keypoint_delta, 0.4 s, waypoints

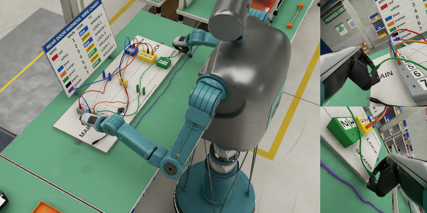R 104 1419 1581, 12 95 30, -83 -7 55, 0, tips 18 36 106, 19 55 108, 7 45 63. L -318 1363 1041, -20 91 36, 92 30 -26, 0, tips 17 -36 106, 19 -56 108, 7 -45 63. Base. Camera 1443, -1 77 64, 100 1 0

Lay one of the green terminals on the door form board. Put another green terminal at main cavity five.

R498503500498503492498504492t500506497i501495497m500499501 L503519504511470558501468553t500495498i501506496m500500500 B500500500
